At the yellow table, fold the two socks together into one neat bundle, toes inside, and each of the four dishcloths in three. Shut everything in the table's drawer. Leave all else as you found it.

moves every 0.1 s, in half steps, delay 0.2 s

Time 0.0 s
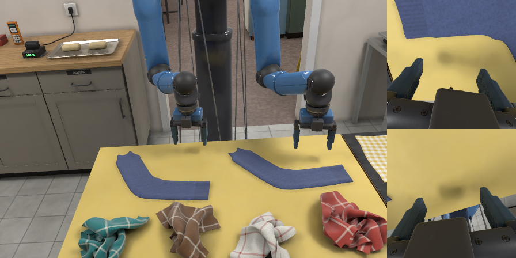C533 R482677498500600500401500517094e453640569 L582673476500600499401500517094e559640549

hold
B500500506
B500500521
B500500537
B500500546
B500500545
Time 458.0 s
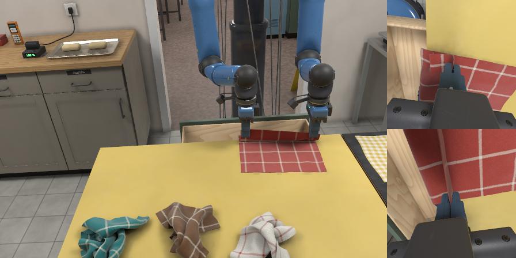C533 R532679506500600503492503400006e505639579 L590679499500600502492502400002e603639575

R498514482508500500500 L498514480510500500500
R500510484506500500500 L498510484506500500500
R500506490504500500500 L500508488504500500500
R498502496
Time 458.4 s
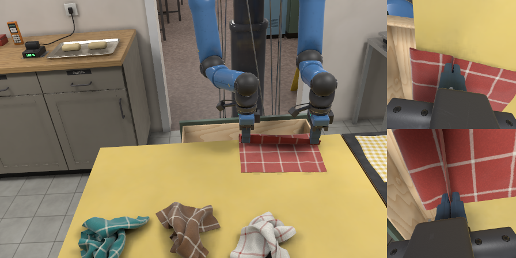C533 R532682502501600509492509401006e507638573 L590682494501600510492510401002e602637567

hold
hold
hold
hold
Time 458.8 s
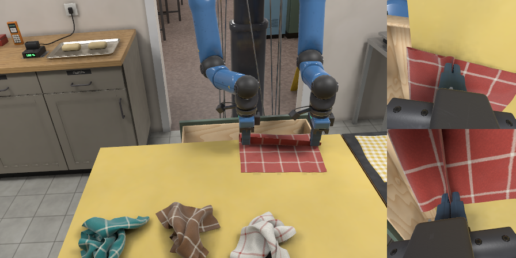C533 R531683501501599510492510401006e507637571 L590683493501599511492511401002e601636565

R500500500502500500510 L500500500500500500510
L500500500500500500505
L500500500500500500511
R500498498
R500498498498500500511 L500498500500500500514
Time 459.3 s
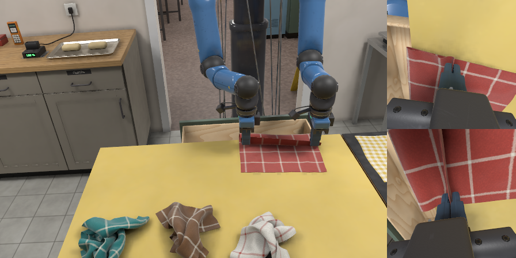C533 R531683501501599511492511401015e507637570 L590683493501599510492510401002e601636565

R500498496
R502498496500500500510 L500498498500500500524
R500498496
R500496494 L500498498
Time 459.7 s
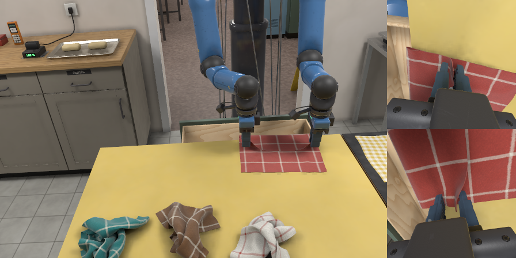C533 R531682501501599510492510401027e507637570 L590683493501599510492510401021e601636565

R500490492 L500492498
R500482492498500500500 L500482496498500500505
R500472492494500500500 L498472494494500500500
R498466492494500500500 L498466494494500500500
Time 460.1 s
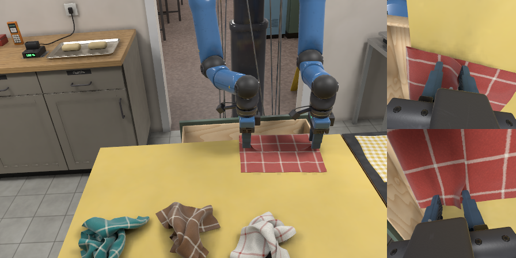C533 R531681499501599510492510401037e507636569 L590682493501599511492511401030e601636565

R498470494494500500500 L500472498494500500500
R500478494 L500480498
L500488498
R500496498
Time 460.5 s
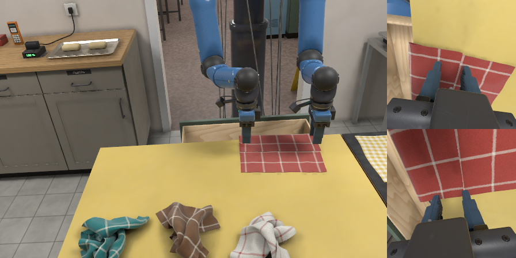C533 R531674498501600505492506401037e508636568 L590675492501600506492506400035e601636565

hold
hold
R498500486498500500500 L498498488498500500500
R498500470 L496498474
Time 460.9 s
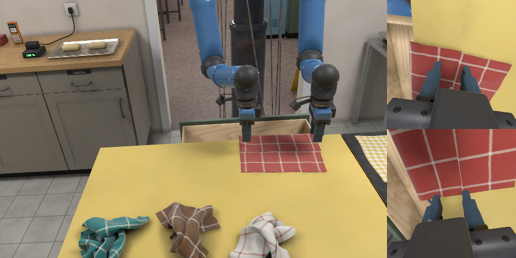C533 R531674497501600506492506401037e508636568 L590674491501600506492506400035e601635564

R496500456 L494498462
R496500446498500500497 L492498452498500500500
R496500442 L492498448
R496498446 L492500450
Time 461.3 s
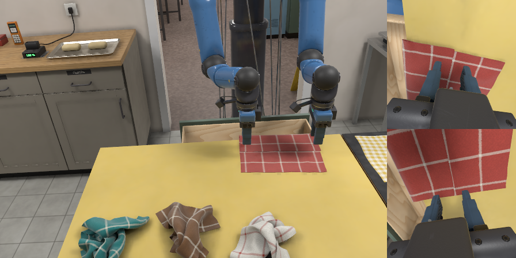C533 R531674491501600505492505400037e509634563 L589674486501600505492505400035e600634560

R496500448 L492502452
R496506450 L492506452
R496516452498500500500 L494516452
R496526456 L494526454
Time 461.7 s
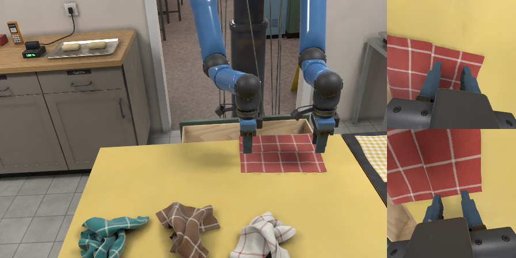C533 R530674478501600504492504400034e510627551 L587674474501600504492504400035e598627548

R496526466 L496526464
R498518478 L496518476
R500508490 L498508490
hold
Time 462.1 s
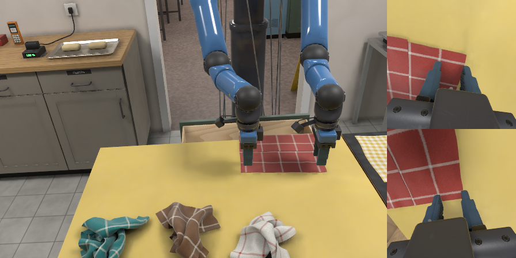C533 R529679469501600504492504400034e510623544 L585680464501600505492505400035e597621540

hold
L500498500
R500502500
R498506500 L500506498
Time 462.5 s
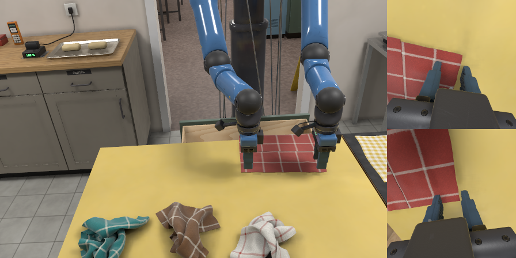C533 R529680468501600504492504400034e511623544 L585680464501600504492504400035e597621540

R498510500 L500512498
R500516500 L500514498
R500516500 L500516496
R500514500 L500516496
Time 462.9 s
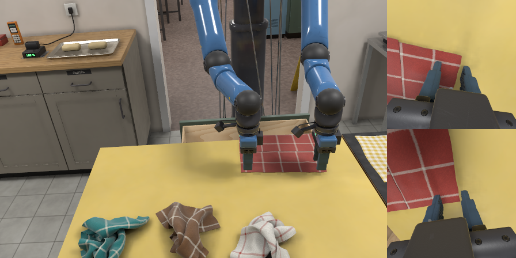C533 R528681468501600504492504400034e510623544 L585682463501600504492504400035e597621540

R500512500 L500512500
R500510500 L500510502
R500508500 L500508502
R500504500 L500504500
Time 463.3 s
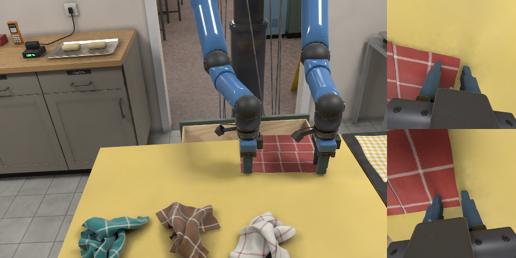C533 R529685468501600504492504400034e510623544 L585685463501600504492504400035e597620539

L500502500
hold
hold
R500500502500500500497 L500500500500500500495
hold
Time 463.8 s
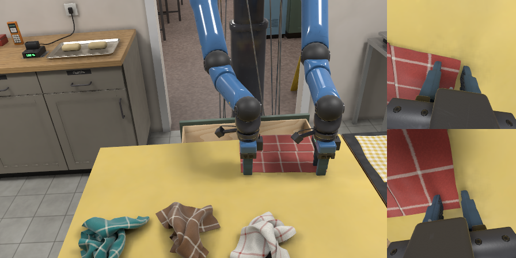C533 R529686468501600504492504400034e510623544 L585686463501600504492504400035e597620539

R500500500
hold
hold
hold
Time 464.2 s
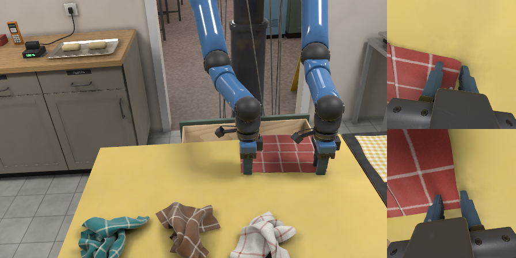C533 R529686468501600504492504400031e510623544 L585686463501600504492504400030e597620539

R500500500500500500496 L500500500500500500494
hold
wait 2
R500498500500500500494 L500500502500500500497
hold
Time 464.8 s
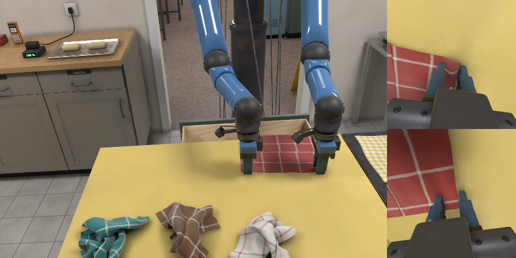C533 R529686468501600504492504400027e510623544 L585686463501600504492504400024e597620539

hold
hold
R500500502500500500497 L500500500500500500497
hold
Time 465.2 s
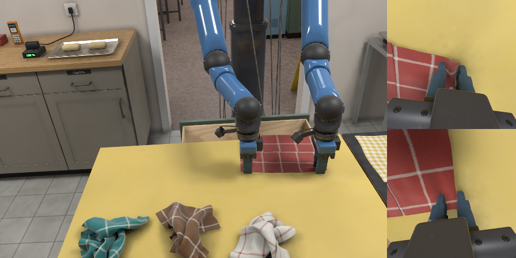C533 R529686468501600504492504400021e510623544 L585686463501600504492504400021e597620539

R500500500
hold
R500500500500500500497 L500500500500500500495
hold
hold
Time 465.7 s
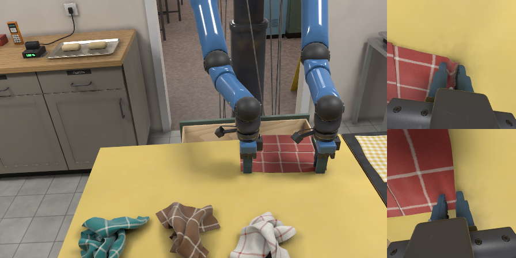C533 R529686468501600504492504400015e510623544 L585686463501600504492504400014e597620539

hold
R500500500500500500496 L500500500498500500497
hold
hold
hold
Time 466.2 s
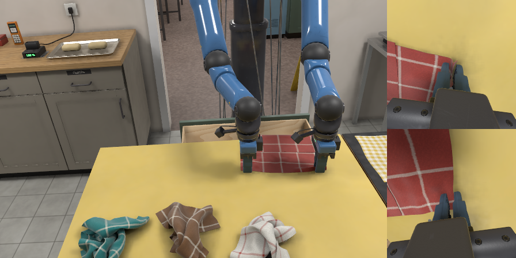C533 R529686468501600504492504400011e510623544 L585686463501600503492503400010e597621540

R500498500500500500497 L500500500500500500497
L500500500500500500505
R500498500500500500497 L500498500500500500497
R500496500 L500496500
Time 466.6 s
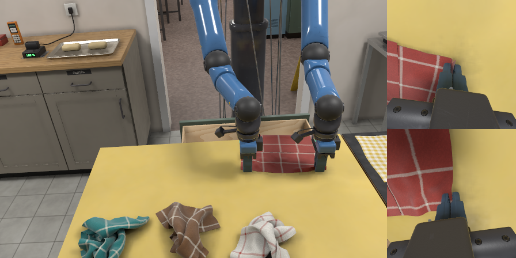C533 R529686468501600504492504400005e510623544 L585686463501600503492503400005e597621540

R500494500 L500496500
L500496500
hold
hold
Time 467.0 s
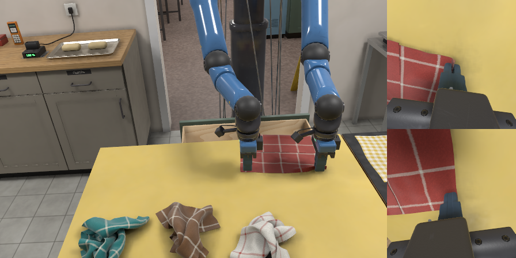C533 R529685468501600504492504400000e510623544 L585686463501600503492504400002e597621540

hold
R498496502500500500509
R498494502500500500523
R498496502
R498496504500500500529
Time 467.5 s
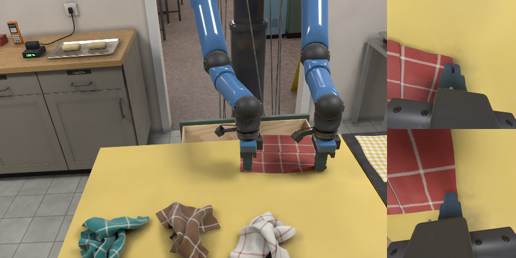C533 R528685468501600504492504400000e510623544 L585685463501600503492503400002e597621540

hold
hold
hold
R500500500
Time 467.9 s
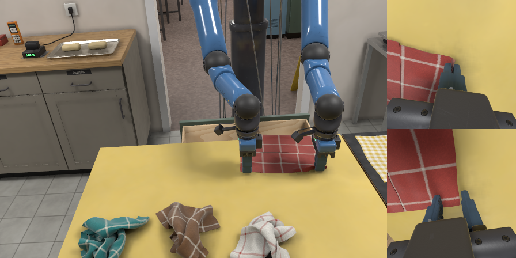C533 R528684469501600504492504400034e510623545 L585685463501600503492503400002e597621540

R500504500
R500508500
R500510500
R500508500
hold
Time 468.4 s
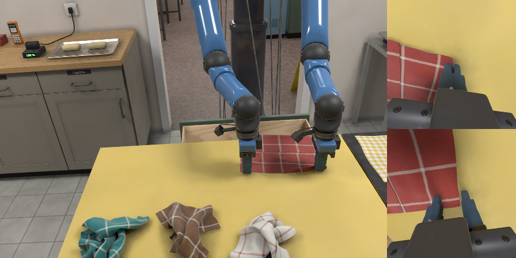C533 R528685469501600504492504400034e510623545 L585685463501600503492503400002e597621540

hold
R500500500500500500496
hold
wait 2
R500500502500500500495
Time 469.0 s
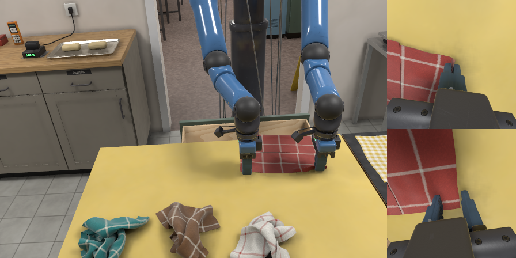C533 R528686469501600504492504400034e510623544 L585685463501600503492503400002e597621540

hold
R500500500
R500500500500500500497
hold
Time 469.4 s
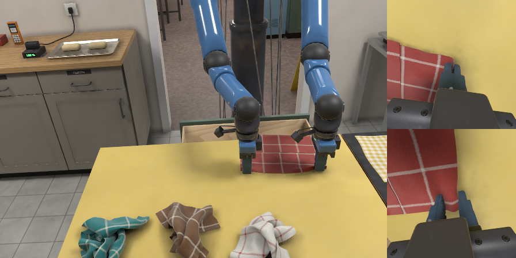C533 R528686469501600504492504400025e510623544 L585685463501600503492503400002e597621540

hold
hold
R500500500498500500495
hold
hold
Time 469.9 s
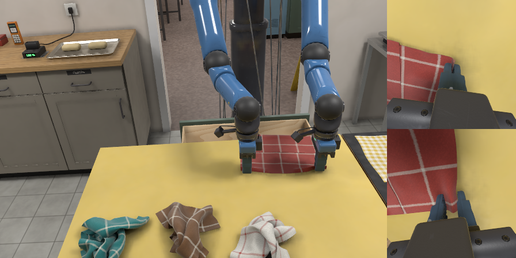C533 R528686469501600504492504400017e510623545 L585685463501600503492503400002e597621540

hold
R500500500500500500497
hold
R500500500500500500496
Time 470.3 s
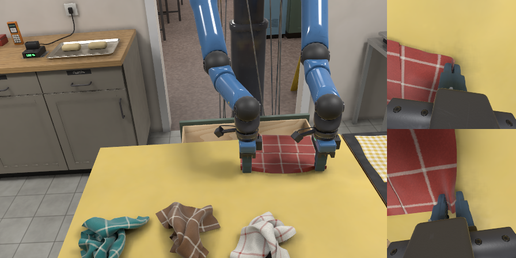C533 R528686469501600503492503400014e510623545 L585685463501600503492503400002e597621540

hold
hold
hold
R500500500500500500497
R500500500500500500506
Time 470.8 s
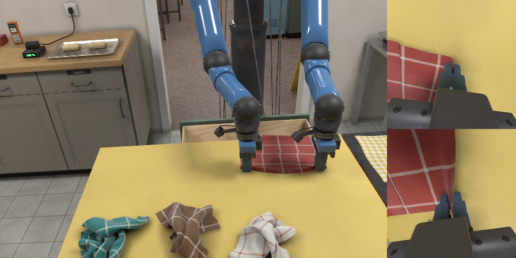C533 R528686469501600503492503400010e510623545 L585685463501600503492503400002e597621540

R500498500500500500497
hold
R500496500
hold
